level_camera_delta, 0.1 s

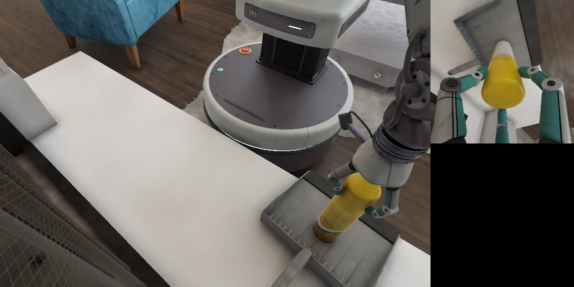R 232 402 212, 0 100 0, 98 0 -18, 50, tips 0 -30 122, 28 16 122, -28 16 122. Camera 597, -3 77 63, 100 4 0

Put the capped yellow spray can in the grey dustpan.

R499502500500500500503t500497500i502502500m498502500
